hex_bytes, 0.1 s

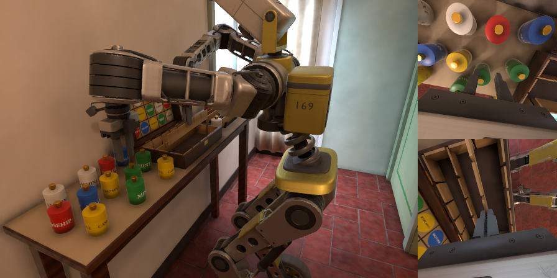R -89 322 947, 1 100 3, 90 0 -44, 3. L -261 340 712, 0 100 0, 44 0 90, 34. Base. Camera 436, -1 39 92, 100 3 0

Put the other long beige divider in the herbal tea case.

7ED804845800800800FFE800800800800800800B11800800800
